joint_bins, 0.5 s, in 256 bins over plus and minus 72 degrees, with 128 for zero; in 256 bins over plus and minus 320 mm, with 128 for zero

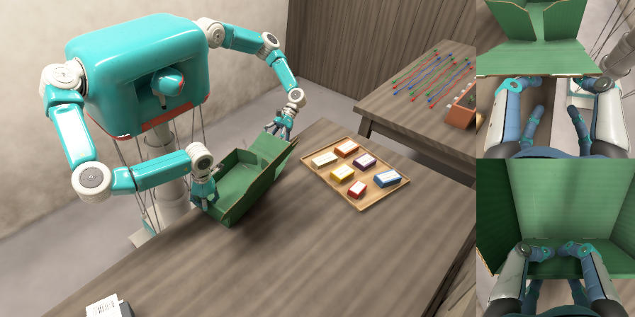R joints 57 27 -70 96 61 -88 114, 397 -77 831, 1 0 -100, 80 -60 0, 10, tips 0 -11 118, 13 0 119, 0 13 120, -13 0 120. L joints 3 68 -31 98 -59 54 -138, 334 328 826, 10 -78 -61, -65 -52 55, 63, tips 0 41 124, 35 0 123, 0 -35 123, -35 0 123. Torso joints 491. Base. Camera 992 -467 1676, -55 50 -67, 69 73 -2

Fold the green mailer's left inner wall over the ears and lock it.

128 128 128 128 128 128 128 0 128 128 128 128 128 128 128 128 128 128 128 128 128 128 127 128 127 128 129 114 128 127 128 128 128 128 128 128 128 128 128 127 128 128 128 128
